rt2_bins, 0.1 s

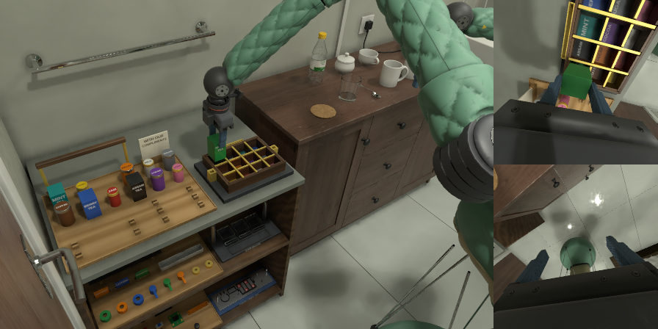R 631 -115 1018, 0 0 -100, 0 -100 0, 110. L 666 600 880, 10 3 -100, -95 -31 -10, 49. Base. Camera -303 789 1609, 73 -22 -65, -26 -96 3

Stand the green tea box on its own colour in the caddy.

0 128 128 128 128 128 128 0 128 128 125 129 128 127 149 128 128 128
